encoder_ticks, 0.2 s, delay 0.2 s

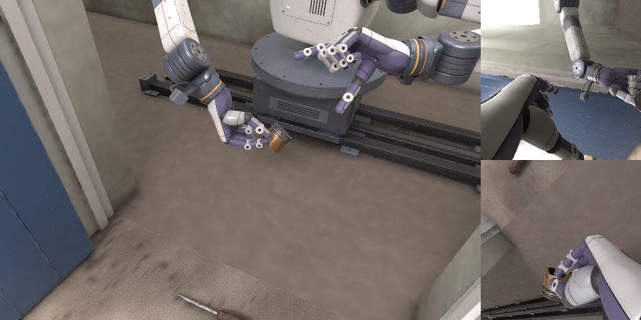R joints 100 5 -121 68 -22 50 -86, 540 159 308, -40 89 -19, 14 -15 -98, 0, tips 18 35 122, 17 52 122, 6 45 63, -10 43 56, -22 41 51. L joints 38 90 -41 122 0 21 41, 512 245 460, 82 -37 -44, 9 84 -53, 72, tips 15 12 123, 15 -105 124, 7 -43 74, -10 -40 66, -21 -39 59. Torso joints 17. Base. Camera 1010 461 746, -58 -46 -67, -62 78 1
3185,2110,671,2824,1796,2616,1065,0,18,35,122,17,52,122,6,45,63,-10,43,56,-22,41,51,2484,3072,1577,3439,2050,2288,2514,72,15,12,123,15,-105,124,7,-43,74,-10,-40,66,-21,-39,59,17,0,0,2048

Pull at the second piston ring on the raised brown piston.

3191,2111,673,2826,1798,2620,1069,0,20,67,105,23,26,106,6,44,63,-10,44,55,-21,41,51,2478,3083,1573,3437,1848,2404,2745,72,15,12,123,16,-106,124,7,-44,74,-10,-40,65,-22,-39,60,12,0,0,2048
